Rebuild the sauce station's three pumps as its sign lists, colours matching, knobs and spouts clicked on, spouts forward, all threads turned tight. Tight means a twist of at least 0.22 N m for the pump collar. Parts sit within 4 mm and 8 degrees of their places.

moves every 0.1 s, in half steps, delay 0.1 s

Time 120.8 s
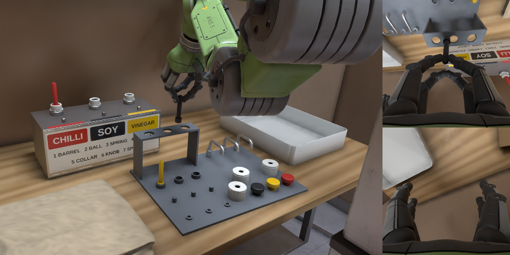C523 R519558557500600500402500479126t518426647i518574647m482574647r482426647e560488491 L493562463482590539410500457006t518509646i518487647m482494645r482505645e522527364

L407464538500492500500
L406468536501492501500
L405472538500492503500
L404476540500490503500
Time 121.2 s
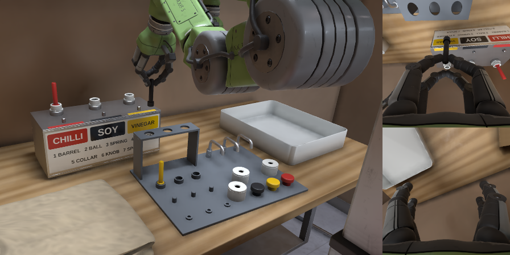C523 R519558557500600500402500479126t518426647i518574647m482574647r482426647e560488491 L476556471480590538412501453006t518509646i518487647m482494645r482505645e516524379

L404478540501490501500
L403482539501492501500
L403488539501492501500
L406496539501492501500
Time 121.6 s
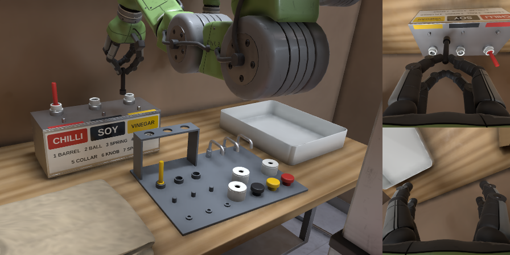C523 R519558557500600500402500479126t518426647i518574647m482574647r482426647e560488491 L452551481477590536415500447006t518509646i518487646m482494645r482505645e506520393

L410506538501492501500
L423516532501494501500
L449526522501496501500
L475526511
